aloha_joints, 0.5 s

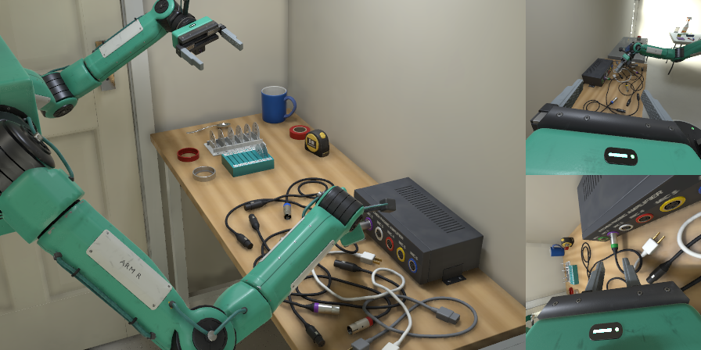R joints 35 34 -28 86 -112 58 31, 736 -225 91, 53 58 -62, -2 -72 -69, 34. L joints 45 42 -19 93 111 -73 121, 654 227 347, 23 -93 -28, -97 -18 -19, 110. Torso joints 634. Camera -27 -1276 918, 41 77 -48, 88 -47 -1
[0.791, 0.727, -0.329, 1.626, 1.935, -1.280, 2.119, 1.00, 0.611, 0.589, -0.490, 1.500, -1.956, 1.007, 0.540, 0.31, 0.634]

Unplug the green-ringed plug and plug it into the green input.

[0.790, 0.727, -0.329, 1.627, 1.936, -1.280, 2.119, 1.00, 0.652, 0.509, -0.523, 1.381, -1.972, 0.980, 0.517, 0.31, 0.633]
